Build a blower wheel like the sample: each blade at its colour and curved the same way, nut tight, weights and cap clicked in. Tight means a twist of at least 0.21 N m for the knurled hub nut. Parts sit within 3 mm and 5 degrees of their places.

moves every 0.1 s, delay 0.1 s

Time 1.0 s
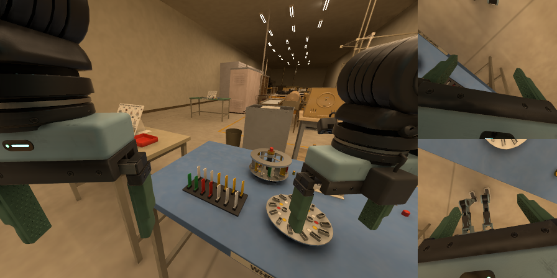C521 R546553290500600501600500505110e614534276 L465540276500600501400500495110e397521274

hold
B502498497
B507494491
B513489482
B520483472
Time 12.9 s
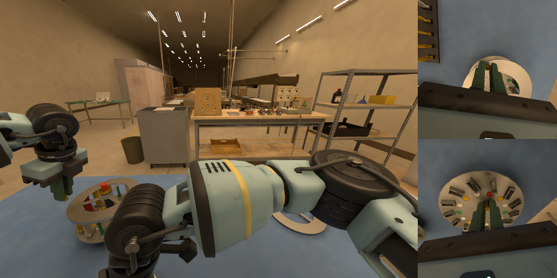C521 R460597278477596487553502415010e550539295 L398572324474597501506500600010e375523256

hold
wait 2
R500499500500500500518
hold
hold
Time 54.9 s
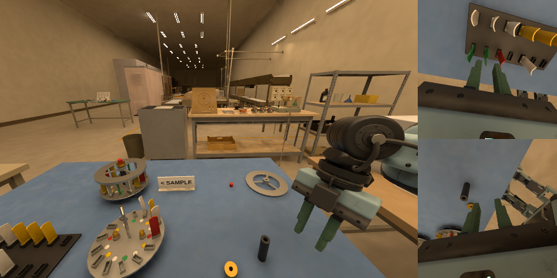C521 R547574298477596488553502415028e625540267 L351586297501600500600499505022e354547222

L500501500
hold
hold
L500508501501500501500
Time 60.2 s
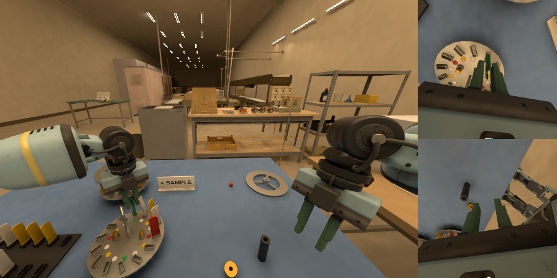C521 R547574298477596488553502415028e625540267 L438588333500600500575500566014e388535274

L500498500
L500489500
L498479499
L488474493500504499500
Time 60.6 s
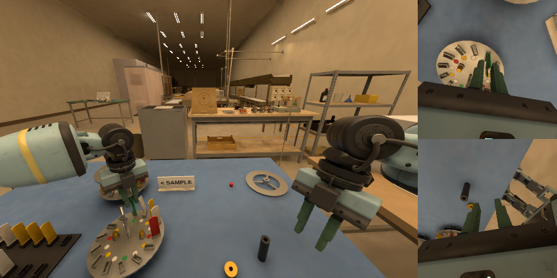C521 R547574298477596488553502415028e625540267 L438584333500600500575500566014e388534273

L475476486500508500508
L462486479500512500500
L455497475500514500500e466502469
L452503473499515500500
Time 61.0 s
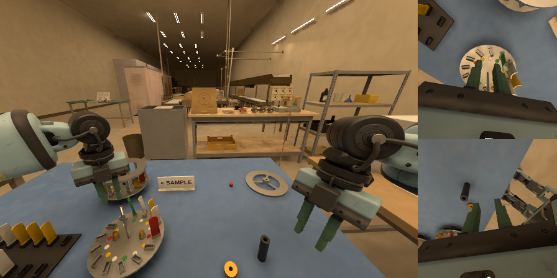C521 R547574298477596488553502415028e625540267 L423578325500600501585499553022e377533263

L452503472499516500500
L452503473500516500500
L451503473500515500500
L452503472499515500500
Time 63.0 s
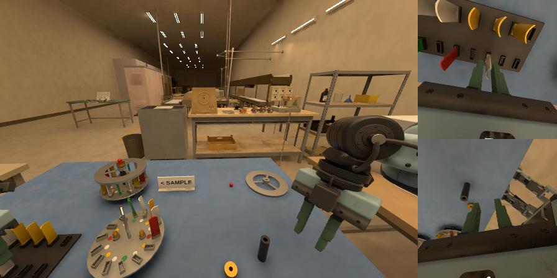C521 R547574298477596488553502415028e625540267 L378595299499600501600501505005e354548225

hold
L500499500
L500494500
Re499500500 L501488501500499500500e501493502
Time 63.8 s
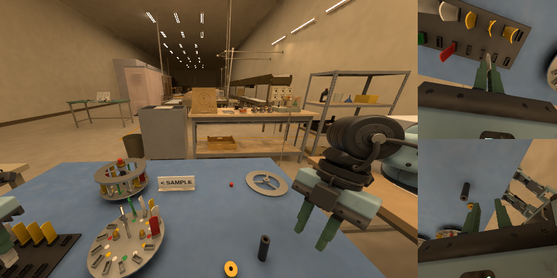C521 R547573298477596488553502415028e625540267 L385586302499600501598501519005e356544231

L544491526500474500500
L546492526500473500500
L545493526500473500500e522484537
L544493526500474500500
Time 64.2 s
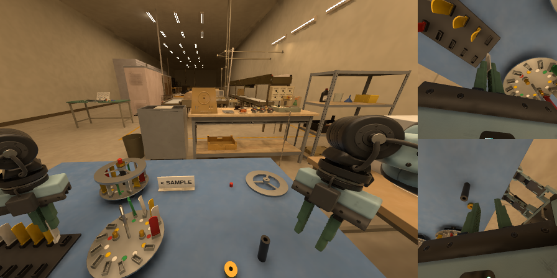C521 R547573298477596488553502415028e625540267 L404583313499600500583501556005e364538248

L544492526500474500500
L544494525501473499500
L543497525501473499500
L540501523500476500500
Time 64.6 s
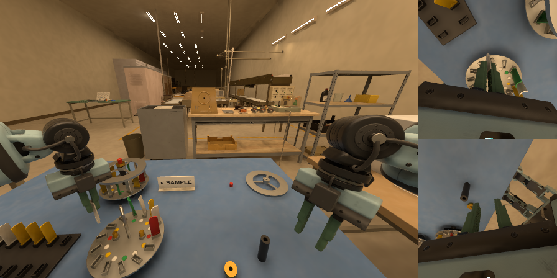C521 R547573298477597488553502415028e625540267 L425580326500600500551500586005e377533263

L528507516500484500500
L515512508501491500500
L504509503
hold
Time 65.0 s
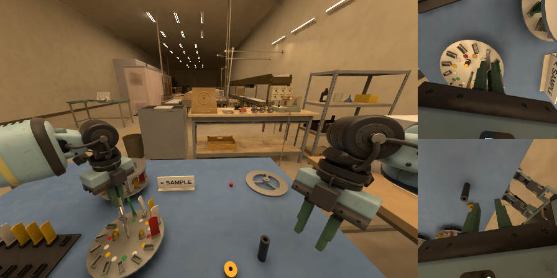C521 R547573298477596488553502415028e625540267 L431584329500600500540500592005e383534269

hold
hold
L500502500
L499505500501499500500
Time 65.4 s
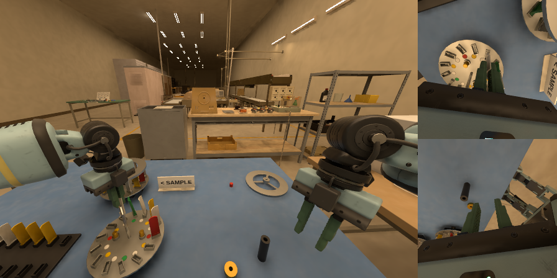C521 R547573298477596488553502415028e625540267 L431584329500600501540500592005e383534269

L499506500
L499506500
L500507500
L500508500e501499501
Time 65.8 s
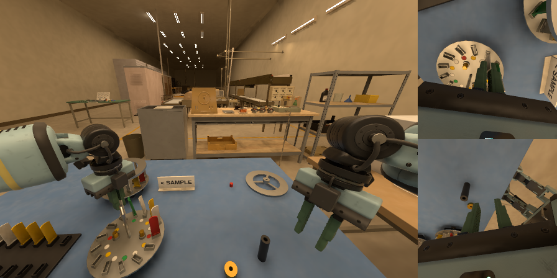C521 R547573298477596488553502415028e625540267 L431587329500600501539499592005e382535269

L500508500
hold
hold
hold
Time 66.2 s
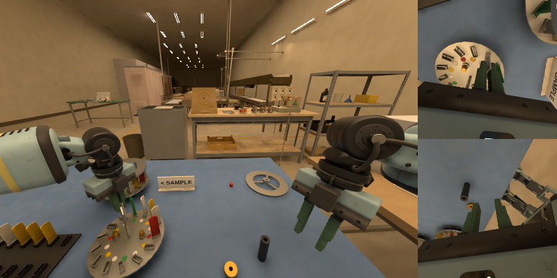C521 R547574299477596488553502415028e625540267 L431588329500600501539499592005e382535269

hold
L500500500500500500515
L500500500500500500509
hold
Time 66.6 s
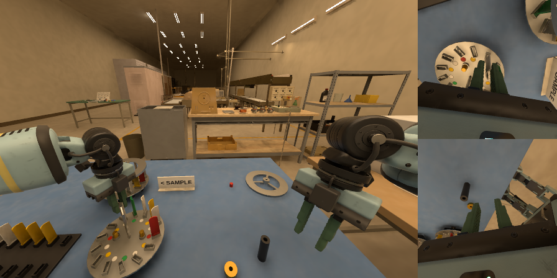C521 R547574298477596488553502415028e625540267 L431588329500600501539499592014e382535269

L500491500
L499480500500501500500
L489475497500509500500
L474476492500519500508
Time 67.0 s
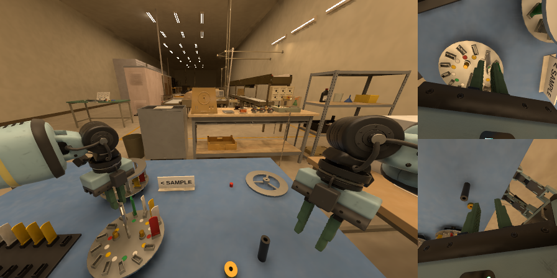C521 R547574298477596488553502415028e625540267 L429582329500600501544499590014e381532267

L459486488499528500500
L450497486499535500500
L446504485499538500500
L445505484499539500500
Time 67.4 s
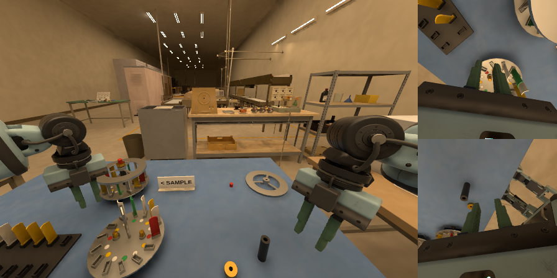C521 R547574298477596488553502415028e625540267 L406579322500600500585500552022e371535257

L447507484500539500500e477508469
L450510485500537500500
L462513489500527500500
L478516494499516500500
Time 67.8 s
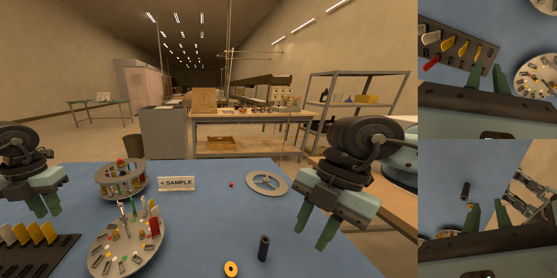C521 R547574299477596488553502415028e625540267 L388583317500600501599500512022e363540245

L491512497
L497505499500502501500
hold
L501499500500500500500
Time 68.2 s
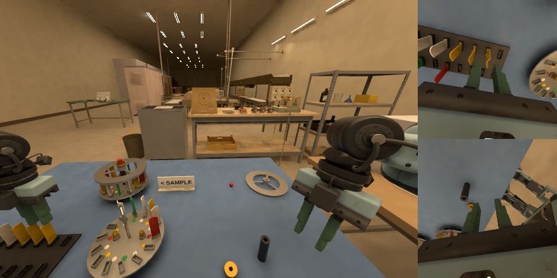C521 R547574299477596488553502415028e625540267 L386586316500600500600500505022e362541244

L501500500
L500506501
L500514500501500500500
L500519500
L500520500
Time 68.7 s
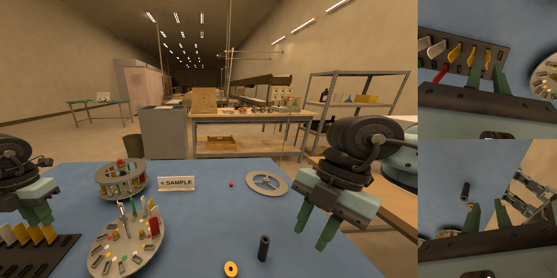C521 R547574298477596488553502415028e625540267 L386590316500600501600500505022e361543243

L500515500
L500508500500500500478
L500503500
hold
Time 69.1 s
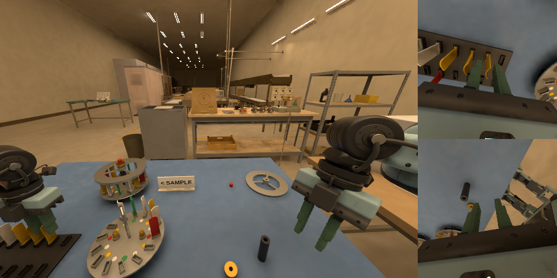C521 R547574298477596488553502415028e625540267 L386595316500600501600500505011e361544243

hold
hold
L500496500
L500489500500499500500
L507482501500492500500
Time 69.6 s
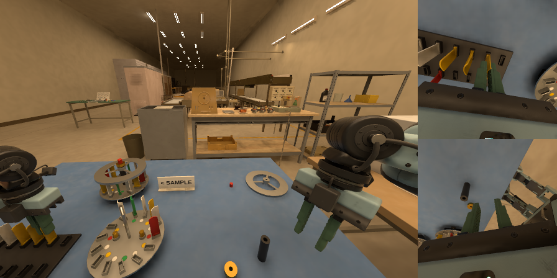C521 R547574298477596488553502415028e625540267 L386594316500600501600500505005e361544243

L516478503500483500500
L527480505500472500500
L535486506500462500500e512487518
L538490506500458500500e513487518
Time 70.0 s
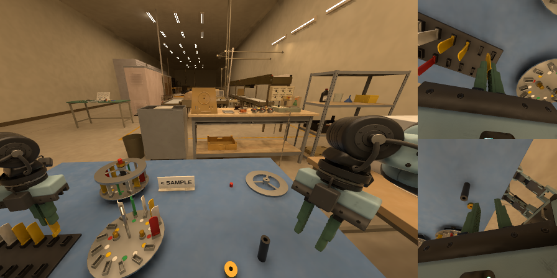C521 R547574299477596488553502415028e625540267 L395586318500600501593500537005e364540248

L539491506500457500500e514490519
L539492506500456500500e516489520
L539492506500456500500
L538494506500457500500
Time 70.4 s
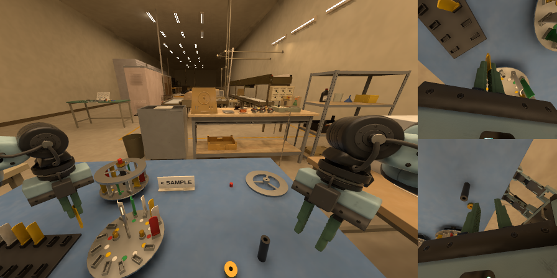C521 R547574299477596488553502415028e625540267 L411582320499600501552500585005e371535257

L537497506500458500500
L528504505500468499500
L517511503500481499500
L507510501500491500500
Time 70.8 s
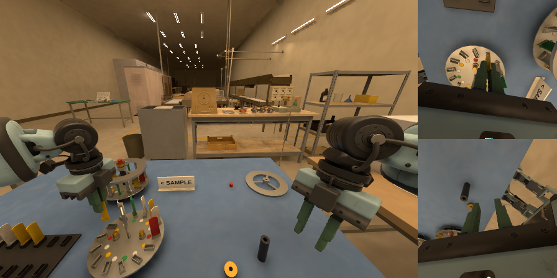C521 R547574299477596488553502415028e625540267 L425582322500600500502500600005e376533263

L502505500500497500500
hold
hold
L499502500
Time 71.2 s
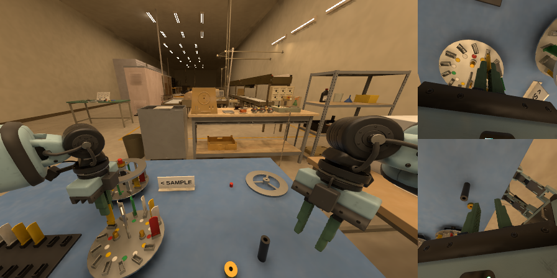C521 R547574299477596488553502415028e625540267 L426584323500600500497500600005e377534263

L499505500501500500500
L500507500
L500506500
L500506500
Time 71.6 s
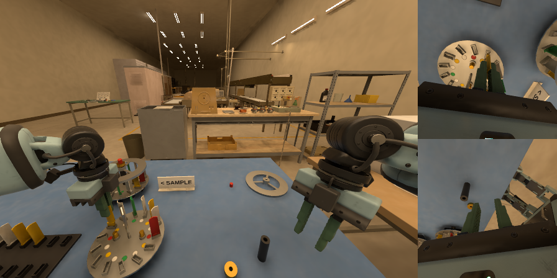C521 R547574299477596488553502415028e625540267 L426586323500600501497499600005e376535263

L500509500
hold
hold
hold
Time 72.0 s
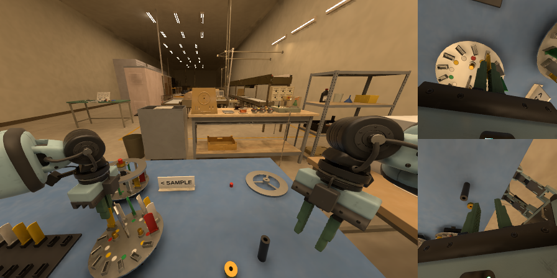C521 R547574299477596488553502415028e625540267 L426588323499600501497499600005e376535263

hold
L502504501500500499514
L502504501500500499509
hold
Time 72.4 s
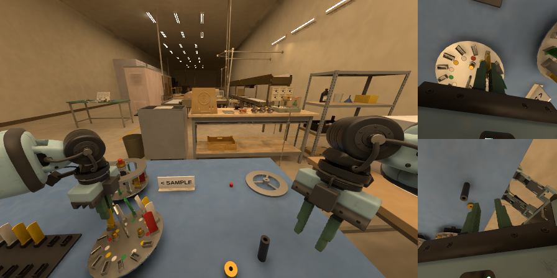C521 R547574298477596488553502415028e625540267 L426589323499600501496499600015e376536263

hold
L500497499
L500488500
L498479499500502500500e501488497
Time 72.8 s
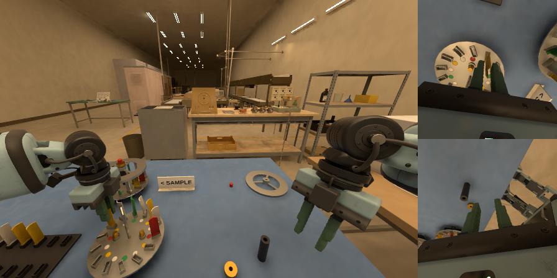C521 R547574299477596488553502415028e625540267 L426587323500600501496499600014e376535263

L486475495500510500500
L472476489500519500508
L459486484499527500500
L451497481499533500500
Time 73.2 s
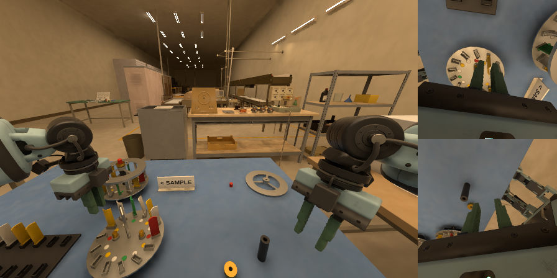C521 R547574298477596488553502415028e625540267 L418578319500600501516499599021e371533256

L448503480499535500500
L447504480500536500500
L448504480500536500500
L448503479499536500500
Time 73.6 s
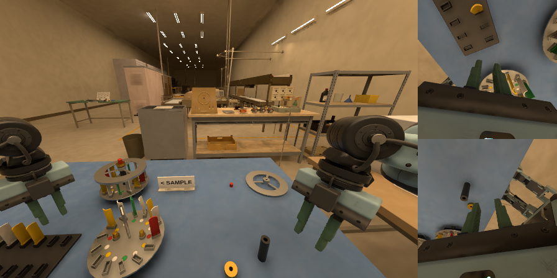C521 R547574298477596488553502415028e625540267 L395578311500600501564499577022e360539241

L447503479499536500500e486510468
L447504480500536500500e488509468
L448506480500535500500e490510470
L453509482500532500500
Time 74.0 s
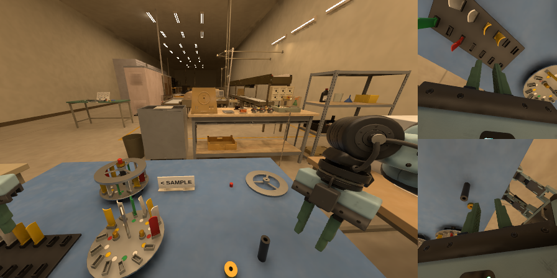C521 R547573298477596488553502415028e625540267 L370580301500600500596500528022e355544227

L467513488500523500500
L483515493500513501500
L493510497
hold
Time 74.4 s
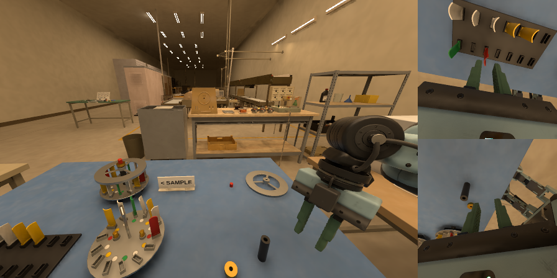C521 R547574298477596488553502415028e625540267 L360585297500600500600500505022e354547222

L500500501500500500500
hold
L501502500
L500508501
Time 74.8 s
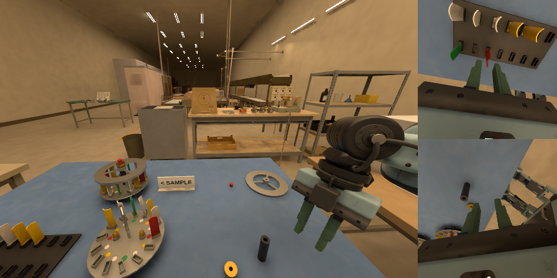C521 R547574298477596488553502415028e625540267 L360586297500600500600500505022e354547222

L500515501
L500519501
L500519500501500500500
L500513500
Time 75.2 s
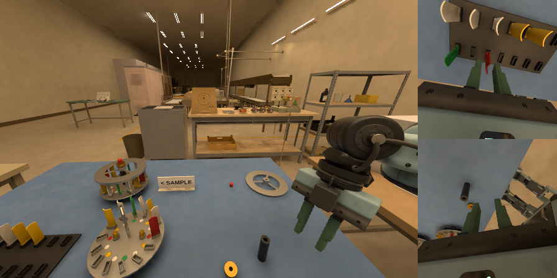C521 R547574298477596488553502415028e625540267 L360594298500600501600500505022e354548221

L499507500500500500478
L500503500
L500501500
hold
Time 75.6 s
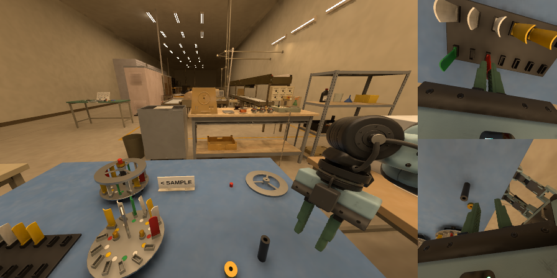C521 R547574298477596488553502415028e625540267 L360595298500600501600500505005e353549221

hold
L500495500
L501488500500498500500
L508482502500493500500
L517480505500486500500
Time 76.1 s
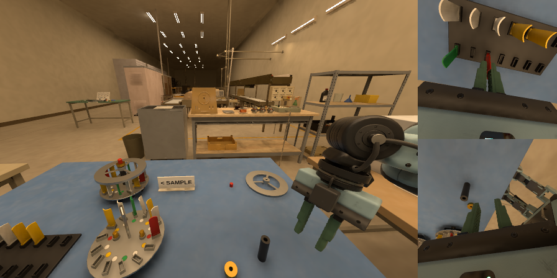C521 R547574299477596488553502415028e625540267 L362589298500600501599500512005e354548222

L530484508500475500500
L540488511500465500500e505490517
L545492512499460501500e507487522
L546493513500459500500
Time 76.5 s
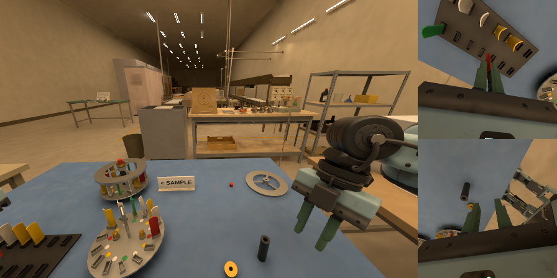C521 R547574299477596488553502415028e625540267 L379585303499600500580501560005e356544229

L546494513500459500500
L546493512500459500500
L546493512500459500500
L546494512500459500500e515486527
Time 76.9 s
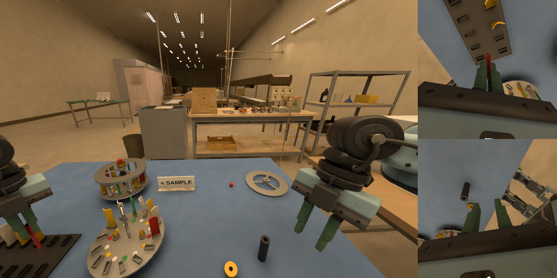C521 R547574298477596488553502415028e625540267 L397582308499600500537500593005e360540241

L545494512500459500500e517485527
L546494512501459499500e519485527
L545498511500460499500
L540502511500463500500
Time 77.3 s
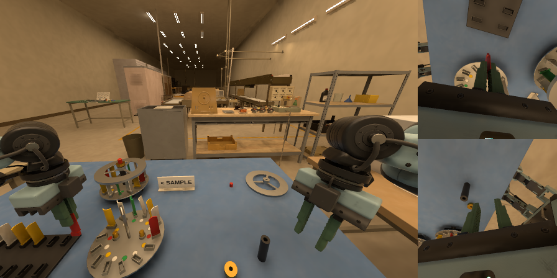C521 R547573298477596488553502415028e625540267 L417580312500600500478500597005e369533253

L527508508500474500500
L515513504501486500500
L505509501
L501503500500499499500
